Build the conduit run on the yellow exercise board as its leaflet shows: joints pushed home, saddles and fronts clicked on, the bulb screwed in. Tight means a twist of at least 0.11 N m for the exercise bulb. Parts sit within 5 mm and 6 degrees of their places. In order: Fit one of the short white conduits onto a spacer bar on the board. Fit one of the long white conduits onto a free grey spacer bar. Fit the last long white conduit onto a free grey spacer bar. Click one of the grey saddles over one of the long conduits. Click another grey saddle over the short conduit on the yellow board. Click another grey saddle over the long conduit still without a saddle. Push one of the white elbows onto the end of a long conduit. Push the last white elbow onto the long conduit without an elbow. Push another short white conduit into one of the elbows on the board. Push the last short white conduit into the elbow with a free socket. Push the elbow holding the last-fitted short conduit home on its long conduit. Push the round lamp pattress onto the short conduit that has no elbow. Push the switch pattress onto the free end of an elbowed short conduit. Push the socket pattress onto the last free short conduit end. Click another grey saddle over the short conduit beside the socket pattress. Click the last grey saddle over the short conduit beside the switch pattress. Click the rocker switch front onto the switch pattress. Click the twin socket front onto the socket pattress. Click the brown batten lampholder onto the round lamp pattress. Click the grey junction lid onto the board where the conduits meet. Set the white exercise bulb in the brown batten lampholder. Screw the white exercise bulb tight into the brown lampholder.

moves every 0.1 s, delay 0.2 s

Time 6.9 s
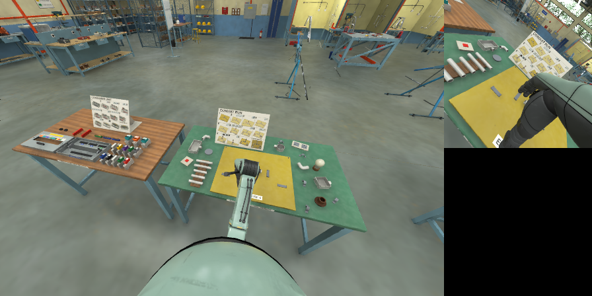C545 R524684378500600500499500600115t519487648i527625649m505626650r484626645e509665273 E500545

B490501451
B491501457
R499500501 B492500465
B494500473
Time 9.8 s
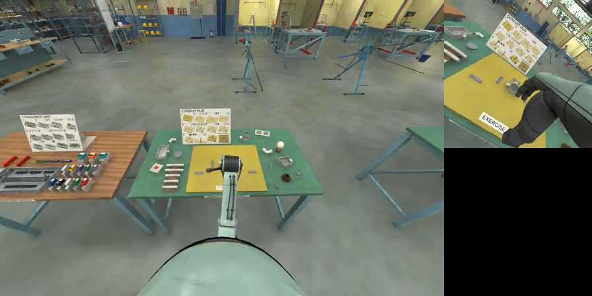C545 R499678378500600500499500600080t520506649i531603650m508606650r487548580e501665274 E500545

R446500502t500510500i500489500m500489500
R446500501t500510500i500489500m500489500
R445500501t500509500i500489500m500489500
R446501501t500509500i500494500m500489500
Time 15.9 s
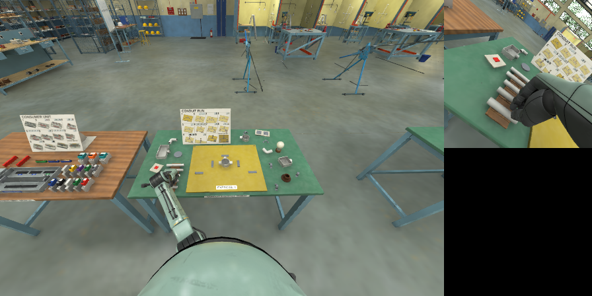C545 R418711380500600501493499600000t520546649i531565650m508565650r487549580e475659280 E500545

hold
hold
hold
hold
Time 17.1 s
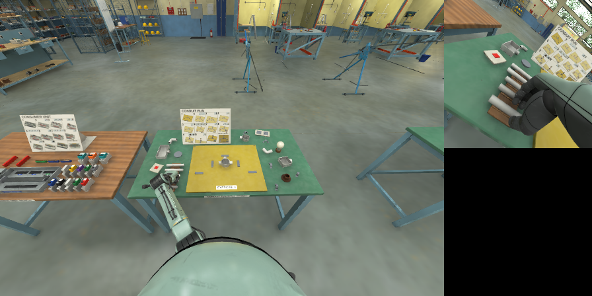C545 R418717380500600500497500600027t520533649i531579650m508579650r487549580e474659280 E500545

Rm500501500
hold
hold
R500501501m500502501
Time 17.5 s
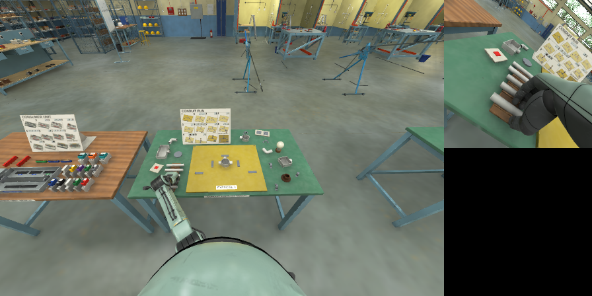C545 R418719380500600500497500600027t520533649i531579650m508579649r487549580e474659280 E500545

hold
Rt500503500i500496500m500499501
Rt500505500i500494499m500496500
Ri500493500
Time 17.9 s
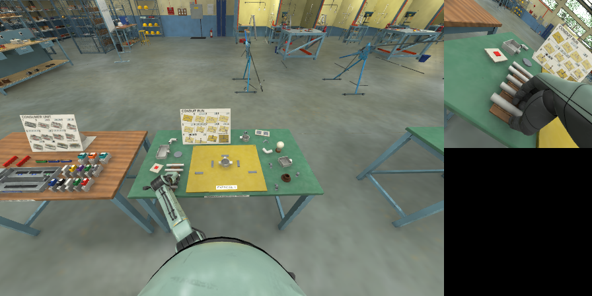C545 R418719380500600500497500600027t520533649i531579650m508579650r487549580e474659280 E500545

Rt500504500i500494500m500495500
Rt500504500i500495500m500501500
Rt500504500i500499499
Rt500502499i499496499m500498499
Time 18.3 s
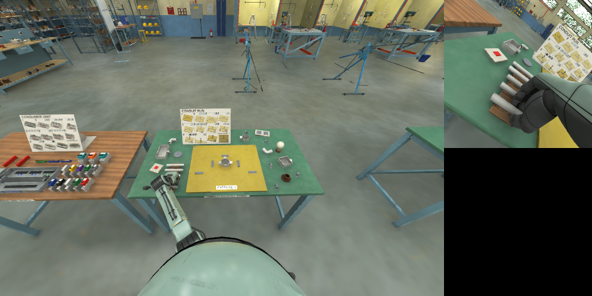C545 R418719380500600500497500600017t520538649i531573651m508574650r487549580e474659280 E500545

Rt500506498i499493498m500495499r500500497
Rt501510497i498491498m500493498r500500496
hold
Rr500500497
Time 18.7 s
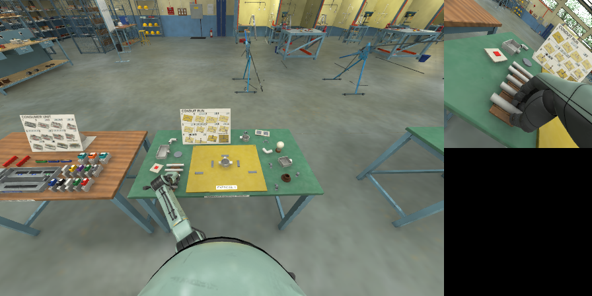C545 R418719380500600500497500600015t520539648i531573651m508574650r487549578e474659280 E500545

Rr500500497
Rr500500497
Rr500500497
Rr500501497
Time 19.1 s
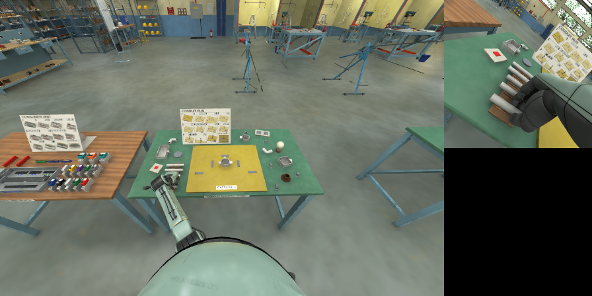C545 R418719380500600500497500600014t520540648i531572651m508574650r487549574e474659280 E500545

R500500500500500500500
Rr500501497
hold
hold
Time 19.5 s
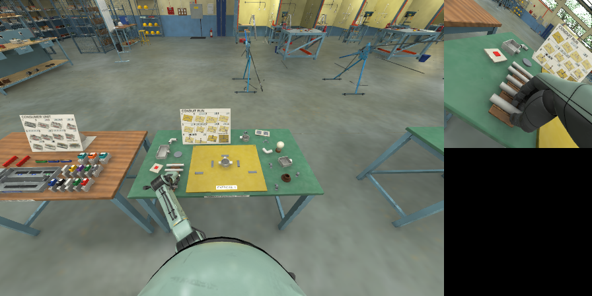C545 R418719380500600500497500600014t520540648i531572651m508573650r487550570e474659280 E500545

R500500500r500501498
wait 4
Rt501505499i500496499m500497499
Rt500501500i500499500m500499500
Rt500499500i500501500m500501500
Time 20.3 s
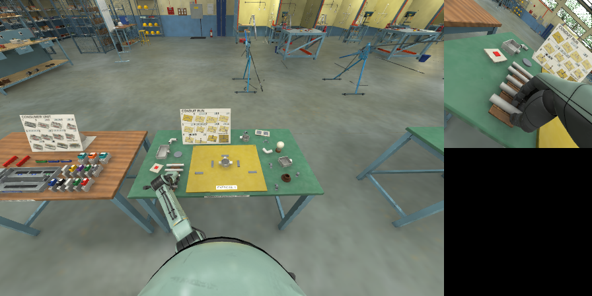C545 R418719380500600500497500600014t519539648i531572651m508573650r487551567e474659280 E500545

hold
Rt500499500i500501500m500502500
Rt500499500i500501500m500502500
Rt500496500i499504500m500505500
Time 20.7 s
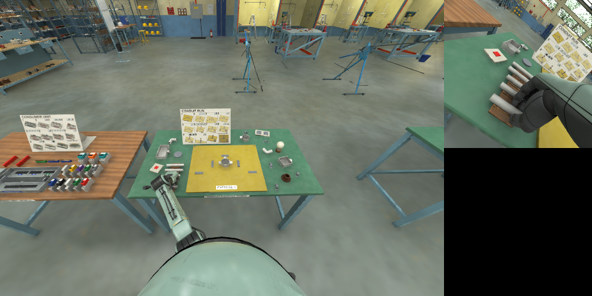C545 R418719380500600500497500600017t519538649i531574651m508574650r487551567e474659280 E500545

Ri499505499m500506500
Rt500498500i500503500m500507501
hold
R500501500501500500500m500506501
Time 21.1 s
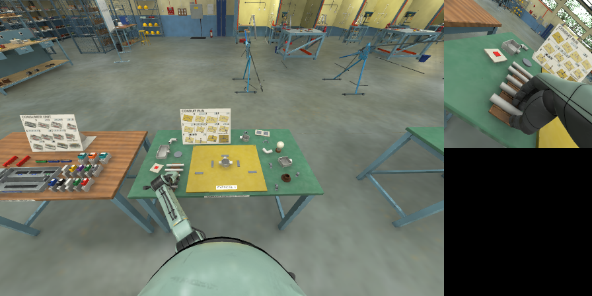C545 R418719380500600501497499600024t519534649i530578650m508576649r487551567e474659280 E500545

R500502499502500500500m500506501
R500503498503500500500
R500503498505500501500m500505502
R500502499506500501500
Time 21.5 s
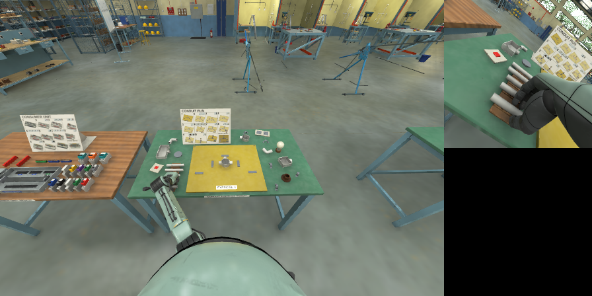C545 R418719380500600504497496600025t519534649i531578651m508579649r487551567e475660278 E500545

R500502499505500500500
R500501500504500500500m500501501
hold
Rm500496500
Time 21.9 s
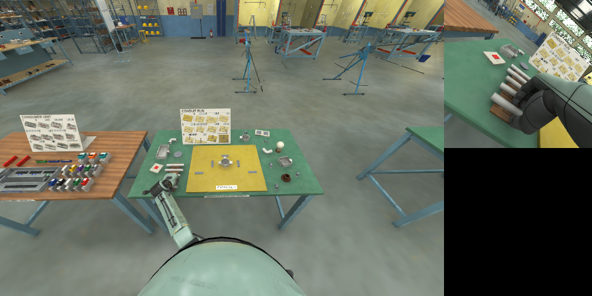C545 R418719379499599512497488599027t519534649i531578651m508583651r487551567e477662275 E500545

Rm500495499
hold
hold
Rt501504500i500493499m500496500r500498512
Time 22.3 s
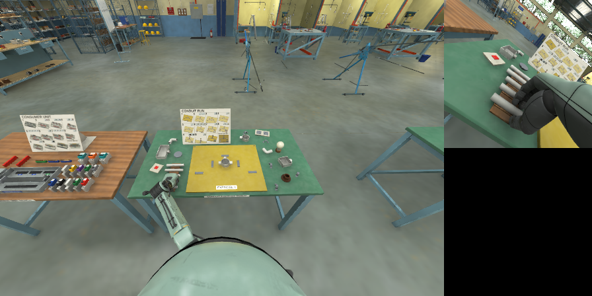C545 R418719379499599512497488599025t519534649i531578651m508578650r487551567e477662275 E500545

Rt500505500i500492499m500495500
Ri500492499m500495500
Rt500505500i500499500m500499500
Rt500503499i499497499m500499499
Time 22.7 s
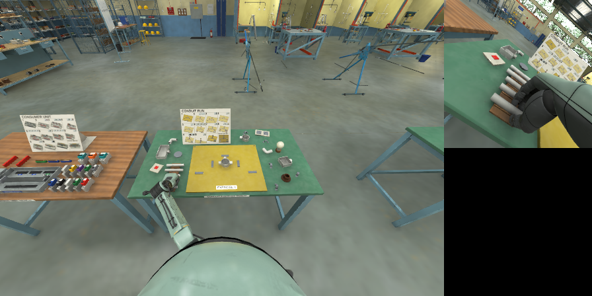C545 R418719379499599512497488599017t519537649i531573651m508574650r487549579e477662275 E500545

Rt501507498i499495498m500497498r500500499
Rr500500496
Rt501505499
Rr500500496
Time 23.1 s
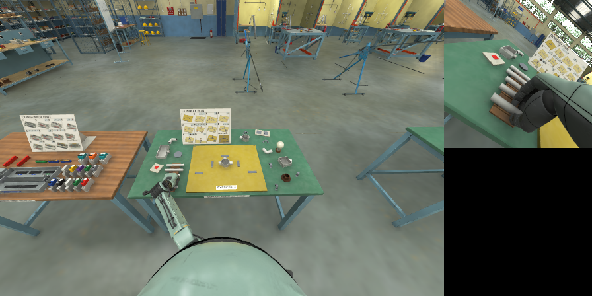C545 R418719379499599512497488599016t520539649i531573650m508574650r487549578e477662275 E500545

Rr500501497
hold
hold
hold
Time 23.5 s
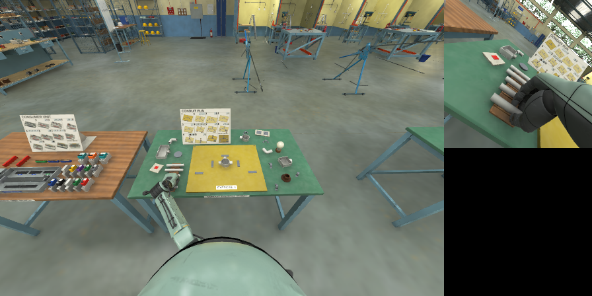C545 R418719379499599512497488599016t520539649i531573650m508574650r487550573e477662275 E500545

hold
R500500499
R500498499
R500491499
R501481500500499500500t500506498r500500499
R502468501499492500500t500508498i499494499m500496500
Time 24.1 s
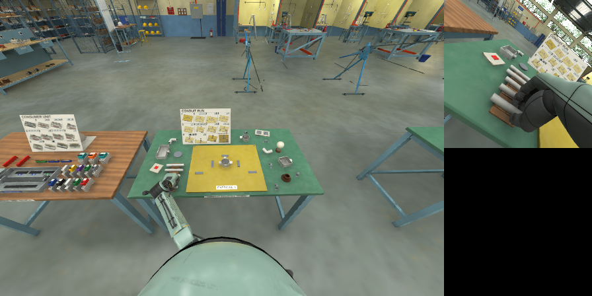C545 R418718379499599512497488599015t520539649i531573650m508573649r487550573e477662274 E500545

R505462501499485500500t501509497m500496499r500500498
R517470503499481500500t501510497i499494498r500501497
R530481504498479499500t501512497i499493498m499494498
R538490505498478499500
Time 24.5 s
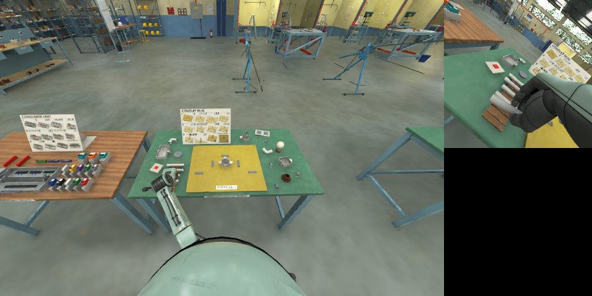C545 R421704380497599511478489597014t519539648i531572650m508573650r487550571e481663274 E500545

R542495506498478500500r500501498
R545499505498479500500
R547501506498479499500
R549503506498478499500
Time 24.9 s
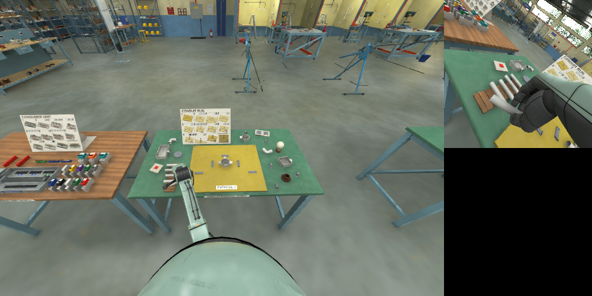C545 R439701382496600507447492585014t519539649i531571650m508572650r487552568e490664275 E500545

R551503506498477499500
R553503507498477499500
R556503508498476498500
R558503507498475498500
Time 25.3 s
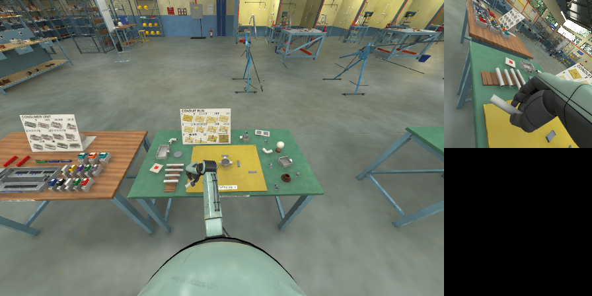C545 R461702384495600504422494562014t519539649i531571650m508572650r487552568e498662283 E500545

R559503507498474498500
R560503507499473497500
R556503507499475497500
R550503506498478497500
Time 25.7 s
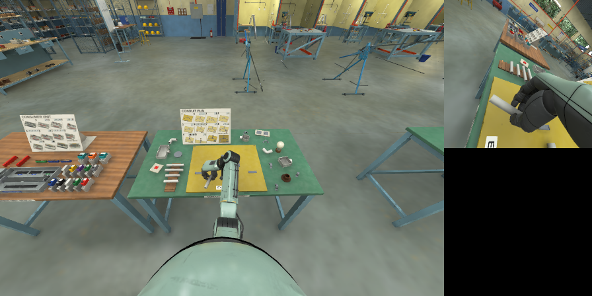C545 R487704387497600502404497526013t519539649i531571650m508572650r487552568e508653298 E500545

R540502504498483497500t501507498i499495499m500496499r500500499
R527501503499488498500
R498500500500501500500t499494503i501501502m501501502r500497512
Rt499496503i501499501m501499502
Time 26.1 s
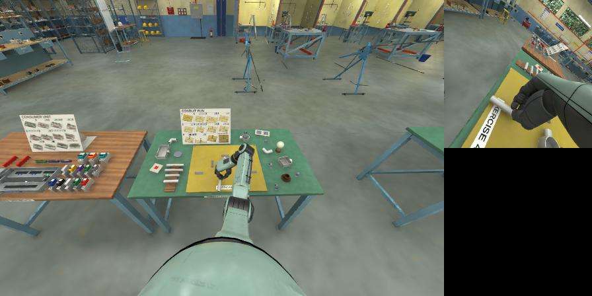C545 R504705389499600500400499500000t520550646i530564649m507566648r487552567e516643311 E500545

Rt500498502i501497500m501498501
R499499500t500503501i500496500m500495500
Rt500501500i500499500m500499500
Rt501506498i499498499m499498499r500500499
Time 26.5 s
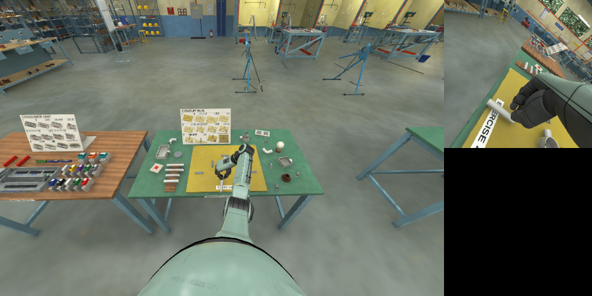C545 R502704389499600500400499505000t519547649i531562650m508564650r487549580e516645309 E500545

Rt501510497i499495498m499495498r500500496
Rt501512496i499494498m499494497
Rm500495498r500500496
Rr500500497
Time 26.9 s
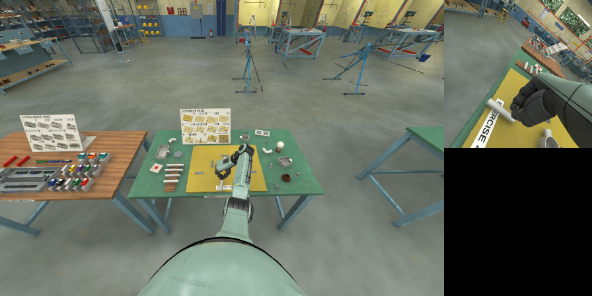C545 R502705389499600500400499505000t519551648i531561650m508562649r487549576e515645309 E500545

Rt501509497r500500497
R500495500t501503498i499500499m500501499r500500499
R499489500t500492500i502512501m500510500r500500503
R496491499500502499500t500483501i501518502m500515501r500500506
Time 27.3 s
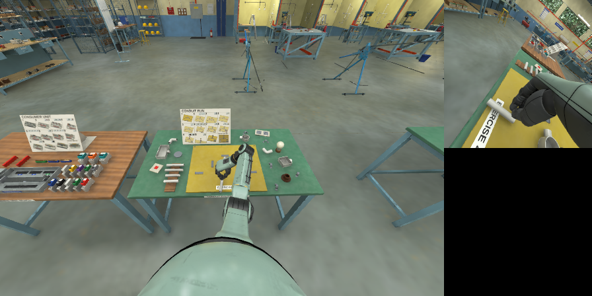C545 R502704389499600500400499505000t519551648i531561650m508562649r487549573e515645309 E500545

R493500498500503499500t500483502i501513501m500516502r500500506
R494514499500503500500t500488501i499509500m500510501
R498524500500502500500
R500523500
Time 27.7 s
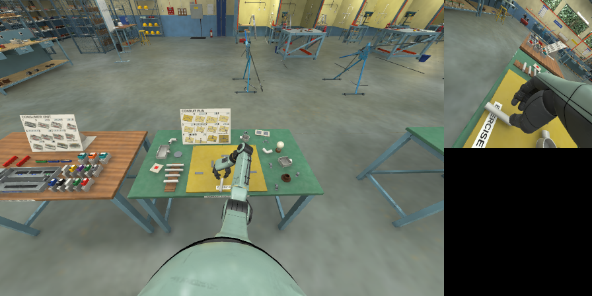C545 R500704389500600500400500508024t520534649i532577651m508579650r487549579e514646307 E500545

R500516500500501500500
R500508500
hold
hold
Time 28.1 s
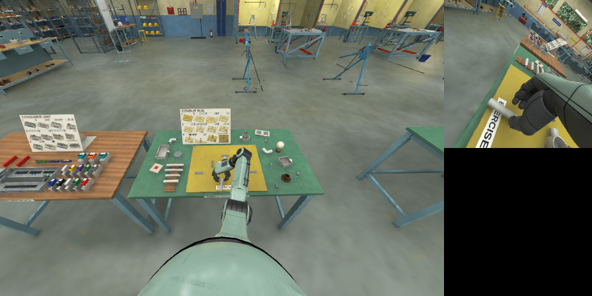C545 R499712389500600500400500509028t520533649i531580650m508580650r487549580e514646307 E500545

hold
R500509499
R500517499500500499500
R500517500
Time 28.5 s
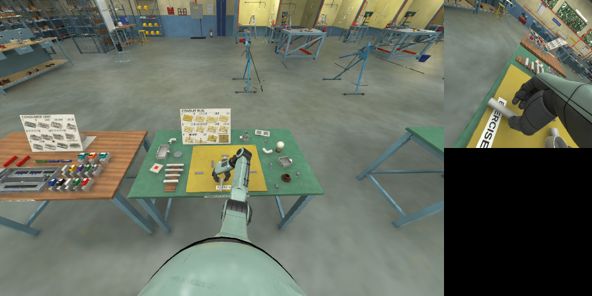C545 R499713388500600500400500509028t520533649i531580650m508580650r487549580e514646307 E500545

R499513500
R500507500
R500502500
hold
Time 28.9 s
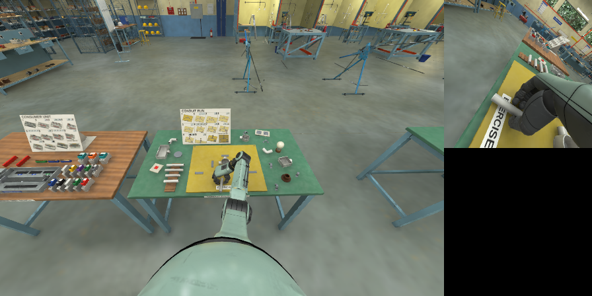C545 R499719388500600500400500509028t520533649i531580650m508580650r487549580e514646308 E500545

hold
R500500500i500500499
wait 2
R500499500
hold
